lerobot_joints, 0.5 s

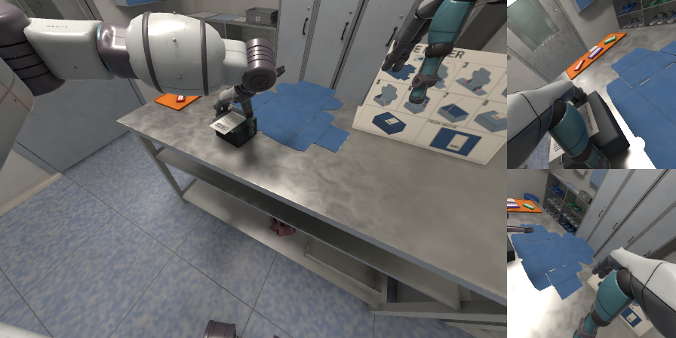R joints 127 58 -61 124 -106 98 -120, 661 -215 1087, 0 0 -100, 100 0 0, 119, tips 21 -14 152, 30 130 154, 6 130 155. L joints 134 38 -102 108 65 -104 128, 758 174 854, -1 -1 -100, -50 -87 1, 119, tips 22 10 152, 30 -135 150, 6 -129 154. Torso joints 289. Base. Head 11 51. Camera 253 15 1232, 62 12 -77, 19 -98 0
{"right_j1.pos": 127.0, "right_j2.pos": 57.9, "right_j3.pos": -60.9, "right_j4.pos": 124.1, "right_j5.pos": -106.4, "right_j6.pos": 98.2, "right_j7.pos": -119.8, "right_grip.pos": 100, "right_thumb_x.pos": 21.3, "right_thumb_y.pos": -13.5, "right_thumb_z.pos": 151.9, "right_index_x.pos": 30.0, "right_index_y.pos": 129.5, "right_index_z.pos": 153.6, "right_middle_x.pos": 5.7, "right_middle_y.pos": 130.2, "right_middle_z.pos": 154.5, "left_j1.pos": 133.7, "left_j2.pos": 38.3, "left_j3.pos": -102.1, "left_j4.pos": 108.3, "left_j5.pos": 65.2, "left_j6.pos": -104.4, "left_j7.pos": 127.5, "left_grip.pos": 100, "left_thumb_x.pos": 22.1, "left_thumb_y.pos": 10.2, "left_thumb_z.pos": 152.0, "left_index_x.pos": 29.8, "left_index_y.pos": -135.1, "left_index_z.pos": 149.7, "left_middle_x.pos": 5.9, "left_middle_y.pos": -129.2, "left_middle_z.pos": 154.3, "t1.pos": 288.9, "forward.pos": 0.0, "left.pos": 0.0, "turn_left.pos": 0.0, "pan.pos": 10.8, "tilt.pos": 50.6}

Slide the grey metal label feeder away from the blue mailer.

{"right_j1.pos": 127.1, "right_j2.pos": 58.1, "right_j3.pos": -60.7, "right_j4.pos": 124.4, "right_j5.pos": -106.2, "right_j6.pos": 98.3, "right_j7.pos": -119.6, "right_grip.pos": 100, "right_thumb_x.pos": 21.2, "right_thumb_y.pos": -13.5, "right_thumb_z.pos": 151.9, "right_index_x.pos": 30.0, "right_index_y.pos": 129.5, "right_index_z.pos": 153.6, "right_middle_x.pos": 5.7, "right_middle_y.pos": 130.2, "right_middle_z.pos": 154.5, "left_j1.pos": 136.9, "left_j2.pos": 38.2, "left_j3.pos": -103.1, "left_j4.pos": 108.7, "left_j5.pos": 67.6, "left_j6.pos": -104.3, "left_j7.pos": 127.5, "left_grip.pos": 90, "left_thumb_x.pos": 22.1, "left_thumb_y.pos": -24.7, "left_thumb_z.pos": 155.0, "left_index_x.pos": 29.1, "left_index_y.pos": -107.4, "left_index_z.pos": 156.4, "left_middle_x.pos": 5.7, "left_middle_y.pos": -112.1, "left_middle_z.pos": 155.1, "t1.pos": 288.4, "forward.pos": 0.0, "left.pos": 0.0, "turn_left.pos": 0.0, "pan.pos": 10.8, "tilt.pos": 50.6}
